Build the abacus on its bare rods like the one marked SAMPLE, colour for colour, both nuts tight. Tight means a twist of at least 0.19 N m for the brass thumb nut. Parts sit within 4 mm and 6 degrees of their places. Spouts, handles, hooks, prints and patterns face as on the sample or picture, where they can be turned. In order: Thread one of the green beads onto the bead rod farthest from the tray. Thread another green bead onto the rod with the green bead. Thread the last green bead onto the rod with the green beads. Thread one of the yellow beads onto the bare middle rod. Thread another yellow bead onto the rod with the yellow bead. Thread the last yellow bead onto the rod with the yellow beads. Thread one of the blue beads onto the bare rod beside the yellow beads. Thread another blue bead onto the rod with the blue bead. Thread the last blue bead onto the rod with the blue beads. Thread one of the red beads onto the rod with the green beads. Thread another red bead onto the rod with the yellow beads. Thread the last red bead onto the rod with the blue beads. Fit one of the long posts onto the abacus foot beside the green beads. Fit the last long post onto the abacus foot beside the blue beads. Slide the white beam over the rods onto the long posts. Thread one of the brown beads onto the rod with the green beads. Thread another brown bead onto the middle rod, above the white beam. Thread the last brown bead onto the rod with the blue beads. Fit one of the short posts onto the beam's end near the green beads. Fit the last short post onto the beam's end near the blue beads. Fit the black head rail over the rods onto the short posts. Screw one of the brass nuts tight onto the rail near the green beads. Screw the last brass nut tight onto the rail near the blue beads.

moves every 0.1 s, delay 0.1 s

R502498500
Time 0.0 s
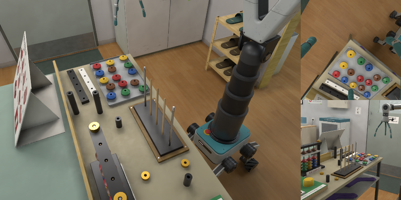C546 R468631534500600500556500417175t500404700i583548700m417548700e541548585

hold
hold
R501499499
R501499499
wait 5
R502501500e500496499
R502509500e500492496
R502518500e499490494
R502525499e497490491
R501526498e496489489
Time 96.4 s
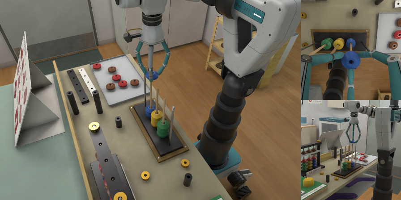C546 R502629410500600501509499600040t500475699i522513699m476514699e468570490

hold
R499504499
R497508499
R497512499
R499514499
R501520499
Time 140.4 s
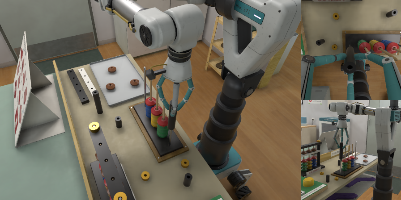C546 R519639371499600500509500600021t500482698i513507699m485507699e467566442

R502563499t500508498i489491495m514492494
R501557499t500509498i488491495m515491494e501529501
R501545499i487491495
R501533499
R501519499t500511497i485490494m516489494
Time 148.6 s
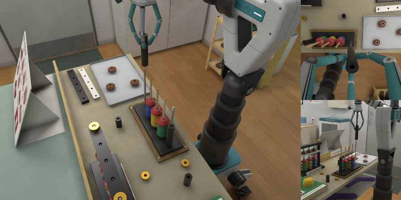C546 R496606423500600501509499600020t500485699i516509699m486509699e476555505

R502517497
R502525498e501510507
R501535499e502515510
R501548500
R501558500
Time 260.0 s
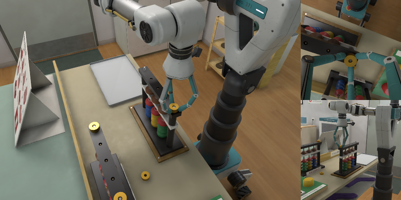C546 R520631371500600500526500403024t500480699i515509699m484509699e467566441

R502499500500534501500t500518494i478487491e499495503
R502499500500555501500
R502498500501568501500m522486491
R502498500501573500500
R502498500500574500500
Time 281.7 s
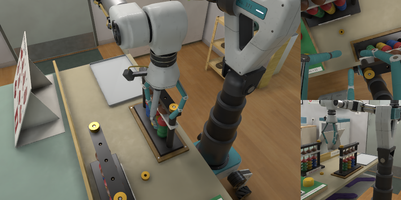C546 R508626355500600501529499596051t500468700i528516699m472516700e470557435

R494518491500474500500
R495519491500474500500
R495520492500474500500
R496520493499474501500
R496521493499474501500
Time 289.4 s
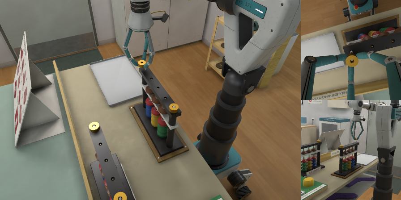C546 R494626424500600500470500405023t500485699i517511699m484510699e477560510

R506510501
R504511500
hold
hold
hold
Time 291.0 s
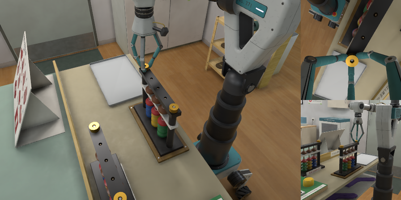C546 R496630424500600500402500482023t500485699i517510699m485509699e477561510

R501499498500574499500
R501499498500575499500
R501499498500575499500
R501499499501575500500
R500499499501574500500
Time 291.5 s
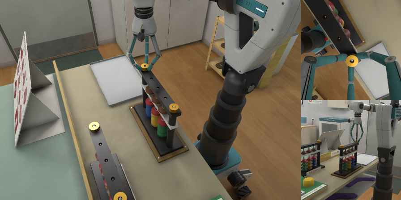C546 R496630423501600499433501574023t500484699i517510699m485509699e477561510

R500499499501574500500
R500499500501574500500t500517495i474489490
R500498500500574500500
R501498500500574500500
R501499500500574500500
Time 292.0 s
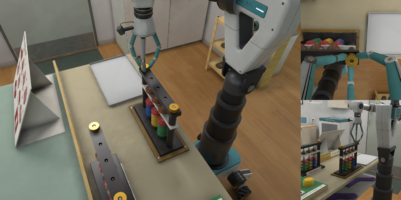C546 R495630423501600499527500596023t500484699i517510699m484509699e477561510

R501499501501575500500
R501499501501575500500
R502498501501574500500
R502498501501574500500m526489490
R502498501500574499500
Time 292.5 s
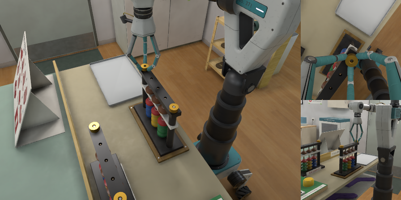C546 R495630423500600500596500528023t500484699i517510699m484509699e477562510

R503498501500574499500
R503498500500574499500
R504498500501574500500
R504498499501574499500
R504498499501571500500
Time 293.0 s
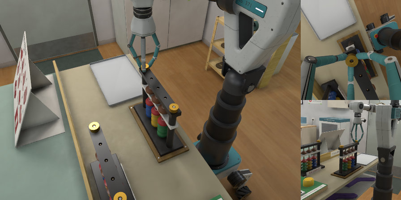C546 R495630424500600500575500433023t500484699i517510699m484509699e477562510

R503498499500552500500
R503498498500530500500
R503498498e506470507
Re507469506
hold
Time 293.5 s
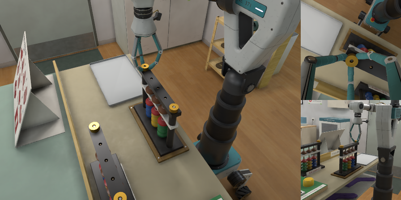C546 R495630424500600500537500407023t500484699i517510699m484509699e478556510

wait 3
Ri475487490m527489489
Rt500509498i487494496m514494496
Rt500501500i500500501m500500501
Rt500499500i501501500m499500500
Rt500499499m499501499
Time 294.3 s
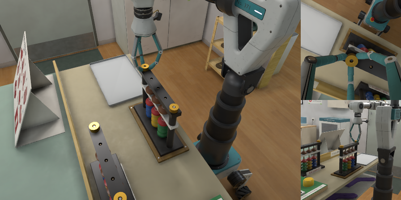C546 R495630424500600500537500407027t500482700i518511700m482509700e478554510

R502499499500487500500t500499499i501501499m499501499
R502499499500465500500t500498500i502501500m499502500
R502499499500444500500t500491500i506503500m495504500
R501499499500432500500t500491500e501507506
R501499500500427500500t500495500i502501500
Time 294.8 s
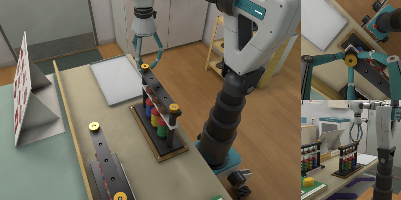C546 R496630424501600500575499434041t500473699i523514699m478513699e478555510

R501499500499426500500e504502506
R502500500499425501500
R501499499499425501500
R501498499500425501500
R501499499500425501500e501506504
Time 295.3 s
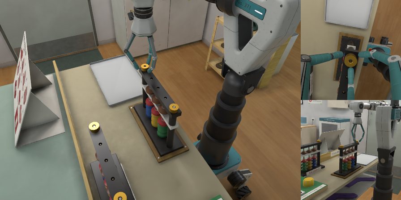C546 R495630424500600499596500529042t500472699i523514699m477514699e478557510

R502499499500425500500
R502499500500424500500
R502499500500424500500e502505505
R501499500499425500500
R501499499499425500500e503503506
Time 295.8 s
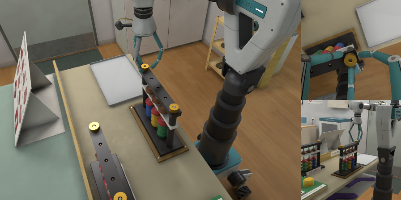C546 R495630424501600500524500597042t500472699i523514699m477514699e478558510

R502499499499425500500
R502499499499425501500
R502499499500425501500e502503503
R501499499500425501500
R501499499500424501500
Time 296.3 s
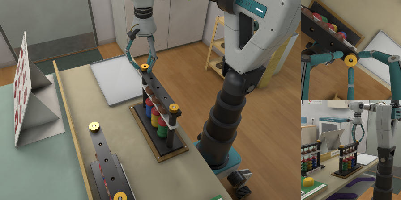C546 R496630424500600500430500571042t500472699i523514699m477514699e477559510

R501499499500424500500e502503505
R502499500500425500500
R502499500500425500500
R502499500500425500500
R501499499500425500500e502504506
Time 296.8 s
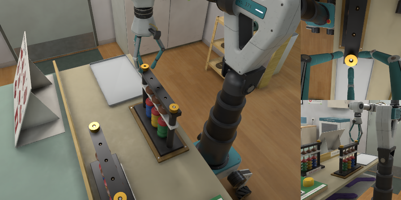C546 R496630424500600500403500476042t500472699i523514699m477514699e477561510

R501499499499425500500
R501499499499425500500
R502499499499424500500e503503506
R502499499500437501500
R501499499500459501500
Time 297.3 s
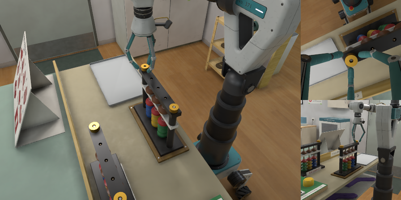C546 R496630424501600499468500405042t500472699i523514699m477514699e477562510

hold
R501499499500493500500
hold
hold
hold
Rt500502500i499499500m502499500
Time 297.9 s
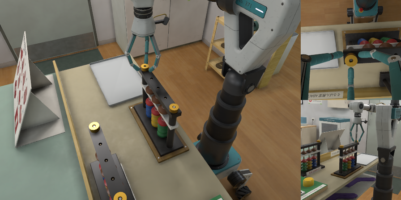C546 R495630424501600499485499401042t500473699i523514699m477514699e477562510

R502499500t500505500i497498500m504498500
hold
Rt500504500i497498500m504498500
R502499499t500504500i497498500m503498500
Rt500499500i501500500m499500500
Rt500505499i494497499m506496499
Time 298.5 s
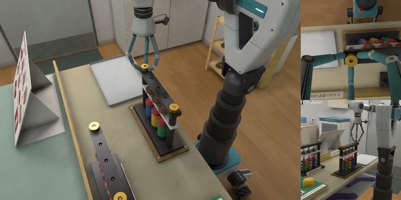C546 R496630424501600499485499401030t500479699i519511699m481511699e477562510

Rt500512496i486492495m515491495
Rt500518494i478487492m523487491
Rt500514495i482490493m520489492
R502498499500503500500t500510497i486492495m516492494
R502498499500522500500
R502498499501545500500
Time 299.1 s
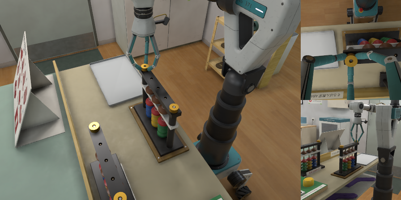C546 R496630424501600499483500401024t500483698i516509698m483509699e477562510

R502499499501563500500i485493495e502497505
R502499499501571500500
R502498499500574500500
R502498500500575500500
R501498500500575500500e503498506
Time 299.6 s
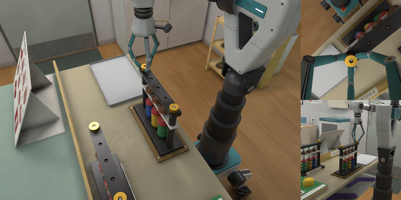C546 R496630424500600500415500447024t500483698i516509698m484510699e477561510

R501499499500575500500t500512496i482492493m518489493
R501499499501576500500t500510497i484494494m515490494
R501499500501576500500e503497505
R501498500501576500500i484494495
R501498500500575500500t500512496i482492494m518490493
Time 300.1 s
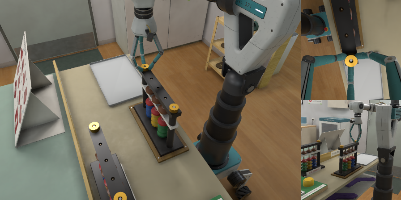C546 R496630423500600500411500546024t500482698i516509698m484509699e477560510

R502499500500575500500t500515495i480491493m520489492e504497507
R502499500500575500500t500516495i477490492m523488491
R502498500500576500500
R502498500500576500500
R502499500500576500500m522488491e503497506
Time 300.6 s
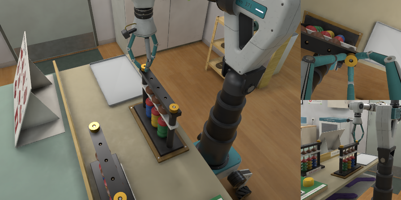C546 R496630423500600500493501600023t500482698i516509698m484509699e478559510

R502499500501575499500t500515495i478491492m521488492
R502498500501575499500i479492492m520489492
R502499500501575499500e503495504
R502499500501575500500
R502498500500575500500
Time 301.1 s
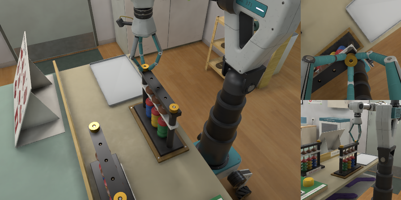C546 R495630423501600500582500557023t500482698i516509698m484509699e478557510

R502498500500575500500i479491492m523489491
R502498500500576500500e503498505
R502499500501576500500t500514496i480492493m521490492
R502499500501576500500t500515495i478491492m523488491
R502499500501575499500i479491492e503495505
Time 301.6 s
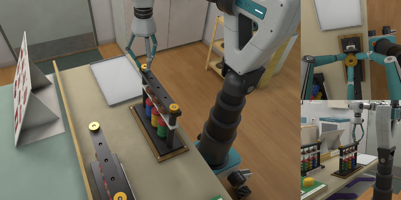C546 R495630424500600500591500460024t500483698i516509698m484509699e478556510

R502498500500571500500m522489491
R502498499500553500500t500514496
hold
Rt500508498i486495496m516493495
Rm515493495
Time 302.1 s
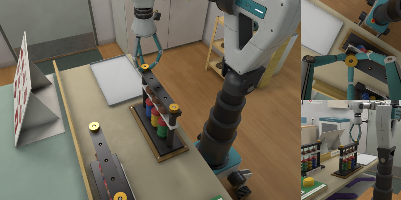C546 R496630424500600500539500408024t500483698i516509698m483509699e478554510

Rt500508498i487495496
Rm514494495
Rt500504499i493498498m507497498
Rt500501500i499500500m500500501
Rt500499500i501501500m499500500
Rt500499500i501501500m499501500
R502499499500488500500t500498500i502501500m499501500
R502499499500466500500t500498500i502501500m498501500
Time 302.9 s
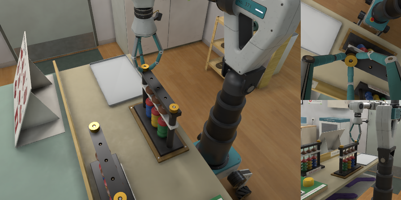C546 R496630424500600500539499408029t500480699i518511699m481510700e478554510

R502499500500445500500t500494500i504502500m496503500
R501499500500432500500i504502500e502506505
R501499500500427500500m497502500
R501499499499425501500t500498501i502501501
R502499499499425501500e503503505
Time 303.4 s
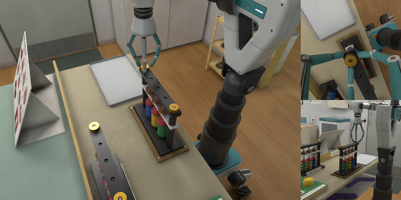C546 R496630424501600500595499469041t500473699i523513699m477513700e478556510

R502499499499425501500
R502499499500425501500
R501499499500425500500
R501499499500425500500e502503504
R501499500500425500500
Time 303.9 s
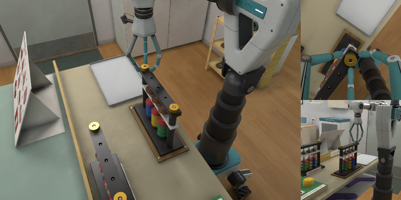C546 R496630423501600500576500565042t500473700i524514700m476514700e478558510

R502499500500425501500
R502499500499424501500
R501499499499424501500e503504505
R501499499500425500500
R501499499500425500500
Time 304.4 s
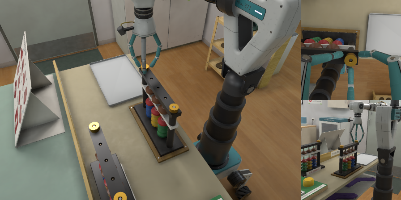C546 R496630424500600499483501599042t500473700i524514700m476514700e478559510

R502499499500425500500
R502499500499425500500e504503505
R502499500499425500500
R502499500499425501500
R502499499500425501500
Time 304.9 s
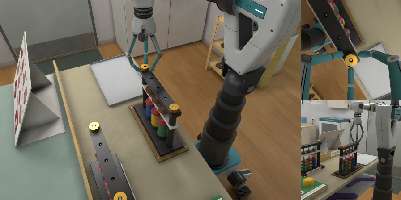C546 R496630424501600499407501537042t500473700i524514700m476514700e478560510

R501499499500425501500
R501499499500424500500e501502503
R501499499500424500500
R501499499500425500500
R501499499500425500500
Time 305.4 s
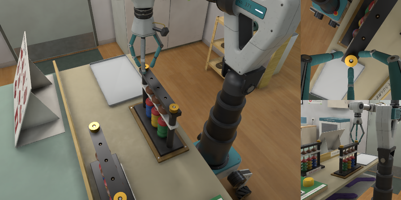C546 R496630424501600500420500440042t500473700i524514700m476514700e477561510

R502499500500425500500e502505505
R502499499499437500500
R502499500499459501500
hold
R501499499500493501500
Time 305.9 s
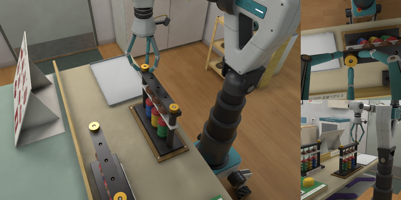C546 R496630424500600499483499401042t500473700i524514700m476514700e477562510

hold
hold
Rt500504500i497498500m503499500
Rt500506500i495497500m505497500
Rt500506500i495497500
